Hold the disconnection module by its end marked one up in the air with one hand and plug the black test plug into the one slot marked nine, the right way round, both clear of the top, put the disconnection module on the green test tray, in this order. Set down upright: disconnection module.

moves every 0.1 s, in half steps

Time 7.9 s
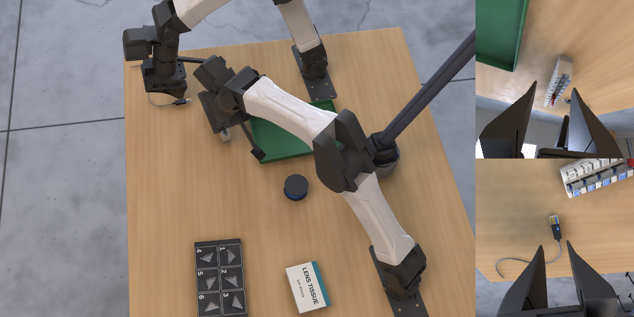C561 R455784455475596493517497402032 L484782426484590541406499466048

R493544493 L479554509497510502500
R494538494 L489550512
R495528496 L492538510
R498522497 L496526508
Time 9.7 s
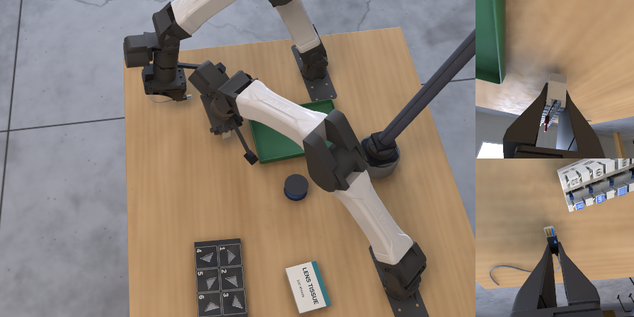C561 R455785454474596492518496402011 L482785427485590540404497471019

R540430481489476505500 L516424485502526521500
R541444478486468507500 L520438480501530523500
R543452479486462507500 L526454474499534524500
R545456477484460508500 L529462471500534526500
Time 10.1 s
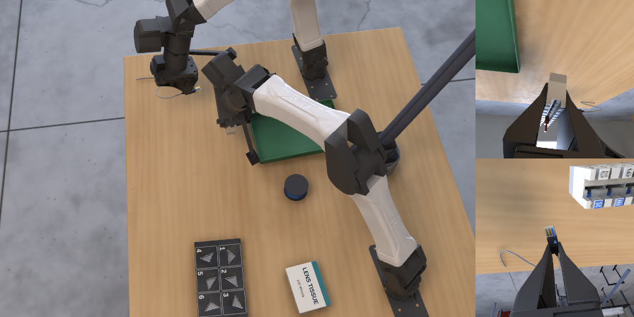C561 R463774450473594479535490407011 L486773424481588544402484488019

R548458475484462508500 L530470469500534526500
R551460471484462508500 L530478466500534526500
R554460469484462508500 L533482464500536526500
R558462469484462508500 L536484464500536526500
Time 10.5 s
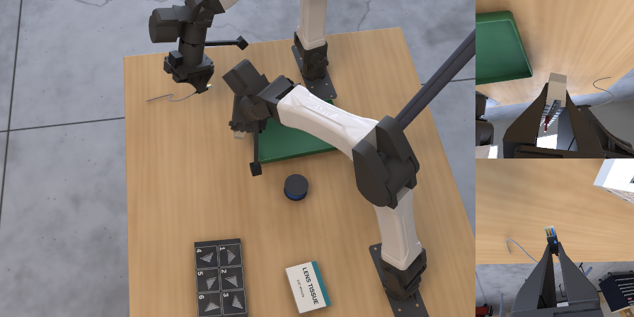C561 R472766445475590464557483420011 L492769417477585548405469510019

R564462470484460508500 L540486462500536526500
R567464470484460508500 L543490460502534525500
R567466470484462508500 L543492460503534527500
R567468468484462508500 L544492461503536527500
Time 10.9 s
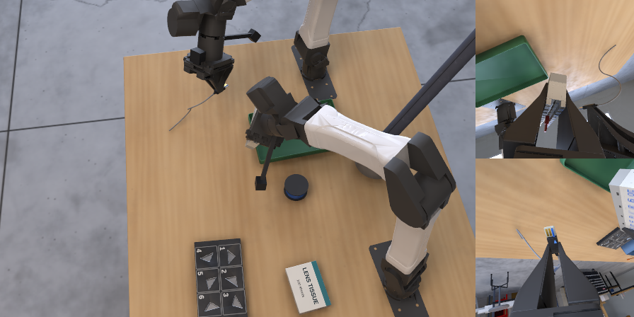C561 R484759440482584450576479438011 L500768409475581553416455529019

R567470468484462508500 L542492462502536528500
R566472469484462508500 L541492464502536525500
R568472469484460508500 L540490462502536525500
R570472468484460508500 L539486465502534525500
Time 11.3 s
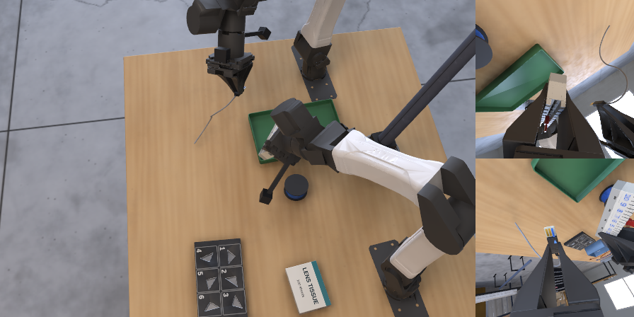C561 R496754434491578438589479460011 L508767401476577559432443546019

R572476467484462508500 L532482469502530525500
R572478467484462508500 L527482475502528521500
R572480467484460508500 L521482481501522516500
R572480467484460508500 L518486488500516512500
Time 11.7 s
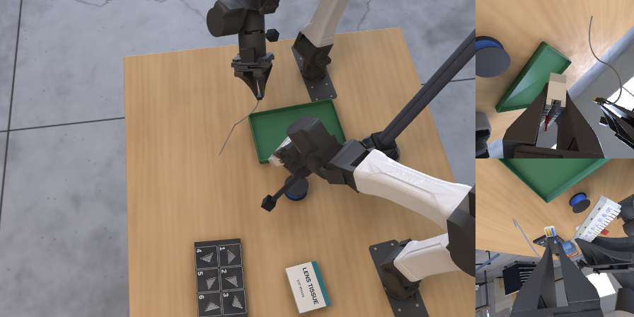C561 R509750428503571430597481485011 L513765396477574564449435557019

R568484469486460507500 L512492492502510506500
R565488471486462507500
R562488471484460508500 L502498499501502502500
R561486472481460508500 L501498502
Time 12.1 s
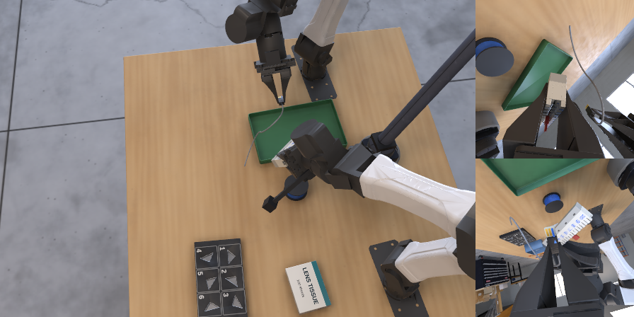C561 R521747422517565426598485510011 L514764395477573565453434558019

R557488474482460509500
R556492475484460508500
R548494475484460508500
R545494477484460508500
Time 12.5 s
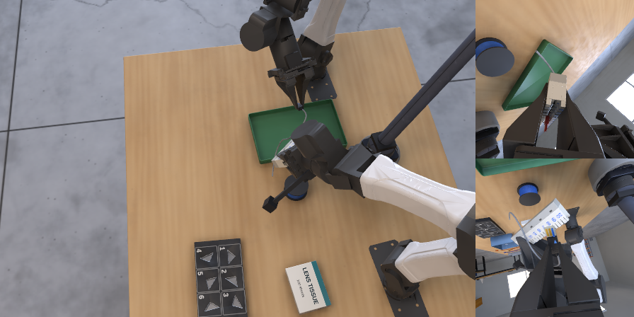C561 R531745418533558426593492535011 L515764395477573565453434558019

R541498478483462507500
R537500480483462507500
R533504481483460507500
R527506482482460509500
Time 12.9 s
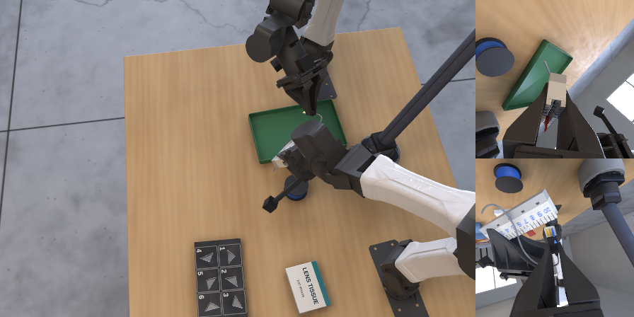C561 R537745414548553430582501557011 L515764395477573565453434558019

R520506487486464507500
R515504490487470506500
R511504495491476504500
R508504497492482503500
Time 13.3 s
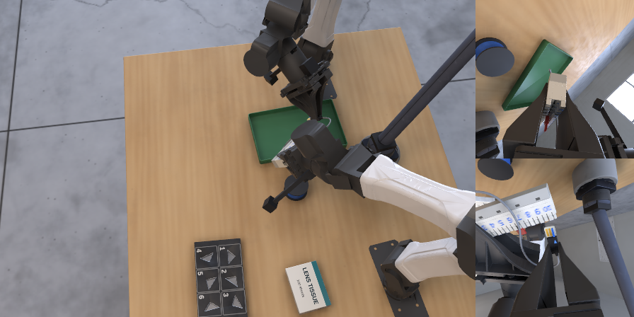C561 R540747412559550436569510571011 L515764395477573565453434558019

R506502498
hold
hold
hold
R513498487497496502500
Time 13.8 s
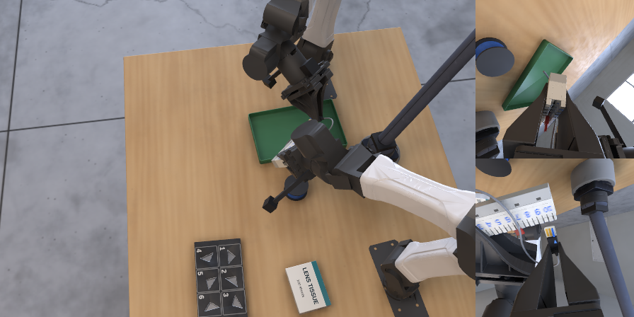C561 R541747411561549437567512574011 L515764395477573565453434558019

R524498475493496504500
R523504470492496506500
R518510473492498503500
R510514482
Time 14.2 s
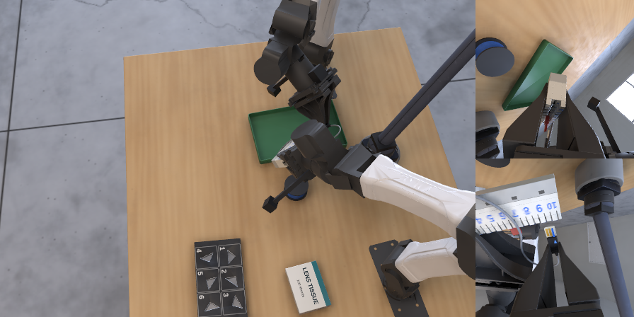C561 R544748407561548437564517575011 L515764395477573565453434558019

R502514489
R499510496
hold
hold
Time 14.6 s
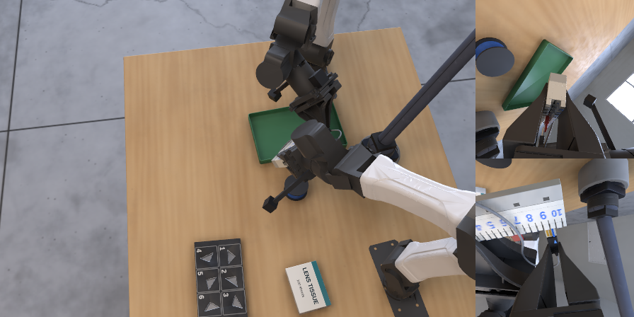C561 R545749405561547437564517575011 L515764395477573565453434558019

R499502498
hold
R497502499
R493502500500502500500
R494504502502502499500
R497506502
R497506502
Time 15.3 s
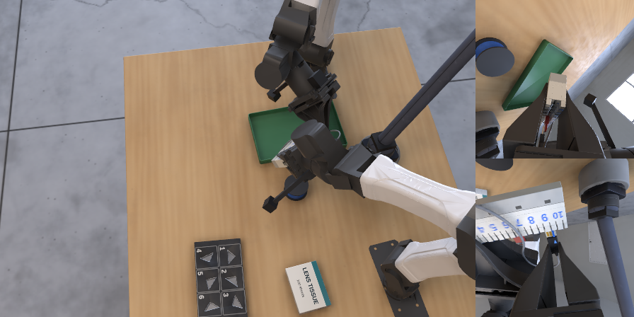C561 R544750406561547436565517574011 L515764395477573565453434558019

hold
R499504503
hold
hold
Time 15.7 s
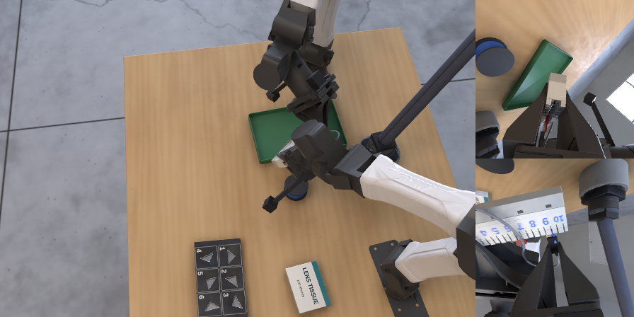C561 R543751406560548436565517574011 L515764395477573565453434558019

hold
R499502503
R498504504
R496506505
R496506505
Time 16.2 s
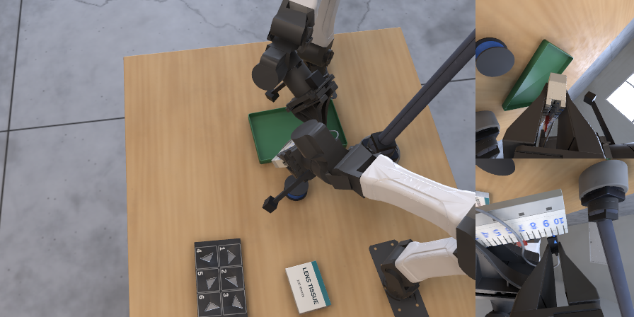C561 R543751406560548436565517574011 L515764395477573565453434558019

R492510506503502501500 L501494504503502501500
R488516508506504501500 L506492508504504499500
R485522510509504503500 L509490511506506498500
R483526511511506505500 L510490512508508497500
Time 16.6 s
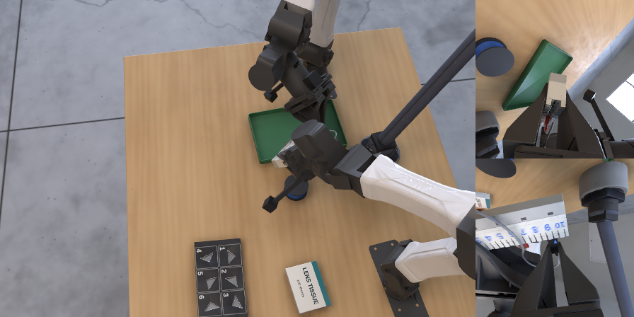C561 R542752407561547436565516574011 L515764395478573565453434558019

R483526511 L512488514
R487520509 L510490515
R490512507506504506500 L505492511506504498500
R495506503505502504500 L501494509504502499500
R497504502502502503500 L499496506503502501500
R498500501501500504500 L498498504501500502500
R498500501 L498498504
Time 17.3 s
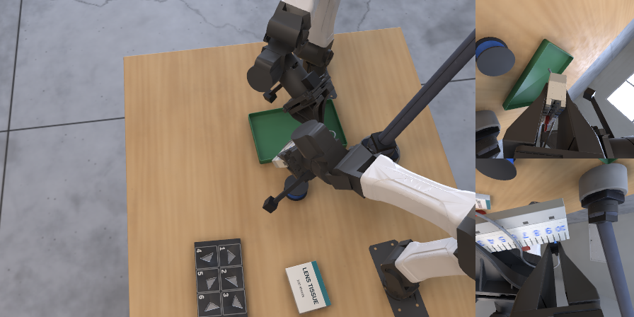C561 R542753407561547436565516574011 L515764395478573565453434559019

R496500501501502502500
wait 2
R498500501501500502534
R497498502
R493492507
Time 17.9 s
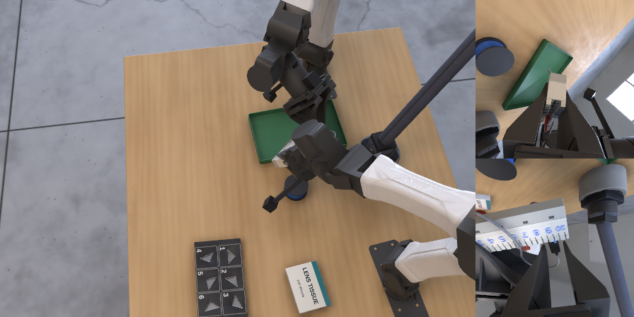C561 R541752407561547436565516574035 L515764395477573565453434559019

R487486513
R480482520503504498500
R475478524504508492500
R477480520512516485500
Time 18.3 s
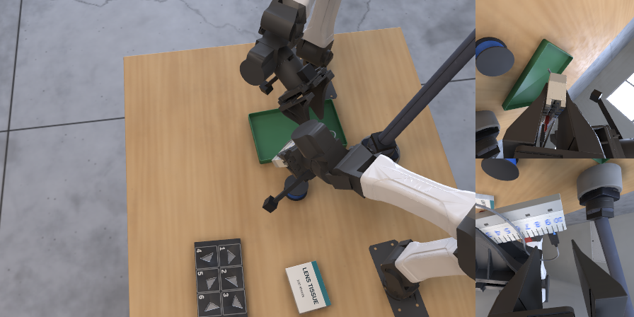C561 R538750410559548436567514573045 L515764395477573565453434559019

R482484517516522480500
R486488512520526475500
R488492510521526474500
R489494509523526473500
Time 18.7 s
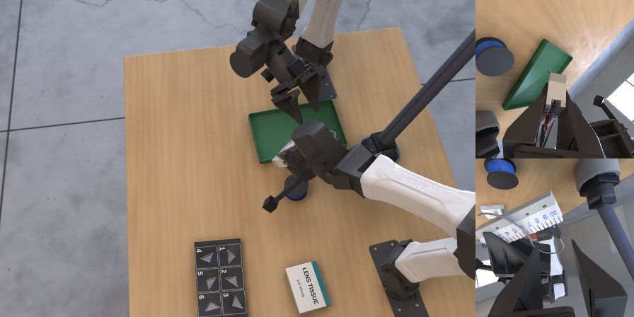C561 R535747413556548432578496562045 L515764395477573565453434559019

R491498508523526473500
R493498504521528474500
R492500503521528474500
R492504503522528476500
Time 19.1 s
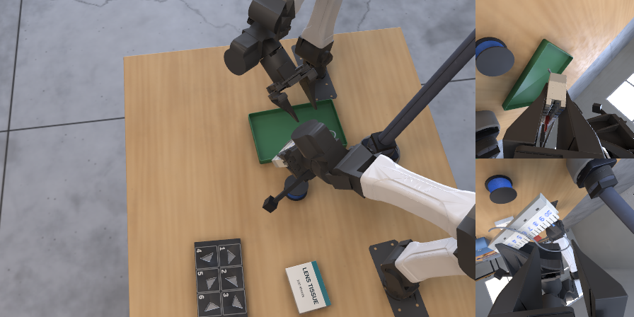C561 R533747414552548430585475546045 L515764395477573565453434559019

R494506502522528476500
R493508500522528476500
R493508500522526476500
R494508499522526476500
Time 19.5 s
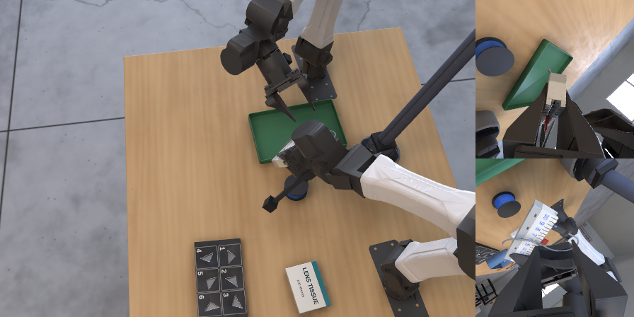C561 R532748414548550428586456527045 L515764395477573565453434559019

R494510499522528476500
R496510498522528476500
R496512498522528476500
R496512498522528476500
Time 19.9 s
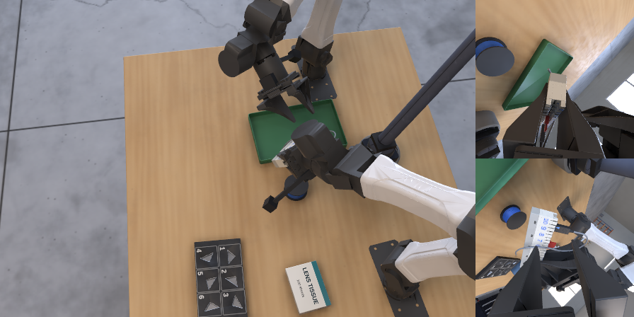C561 R532750414544553428580440505045 L515764395477573565453434559019

R498512497522528476500
R499510496522528476500
R499510496522528476500
R499510496522528476500
